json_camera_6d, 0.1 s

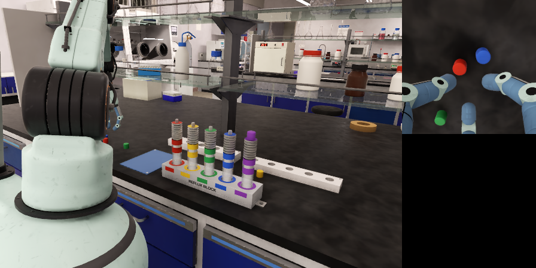R -374 -29 1097, -2 95 31, 63 -23 74, 36, tips 0 -25 147, 23 13 147, -23 13 146. Base. Camera 1205, 2 -95 -31
{"arm": {"position": [-0.374, -0.029, 1.097], "rotation": [-0.774, -0.206, 0.599, 0.633, -0.225, 0.741], "gripper": 0.036, "thumb": [0.000, -0.025, 0.147], "index": [0.023, 0.013, 0.147], "middle": [-0.023, 0.013, 0.146]}, "base": [0.000, 0.000, 0.000]}

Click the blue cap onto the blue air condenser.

{"arm": {"position": [-0.400, -0.018, 1.124], "rotation": [-0.806, -0.205, 0.555, 0.591, -0.233, 0.772], "gripper": 0.035, "thumb": [0.000, -0.025, 0.147], "index": [0.023, 0.013, 0.147], "middle": [-0.022, 0.013, 0.147]}, "base": [0.000, 0.000, 0.000]}
